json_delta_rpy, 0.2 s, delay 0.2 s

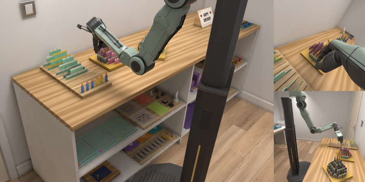R 613 -287 146, 23 -6 -97, -7 -100 4, 0, tips 19 43 149, 22 70 150, 8 53 89, -13 48 79. Base. Camera -168 1098 914, 29 -78 -56, -93 -37 4

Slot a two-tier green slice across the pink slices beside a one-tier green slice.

{"arm": {"position": {"x": 5.8, "y": 14.5, "z": 0.0}, "rotation": {"roll": -0.9, "pitch": -0.9, "yaw": 8.1}}}
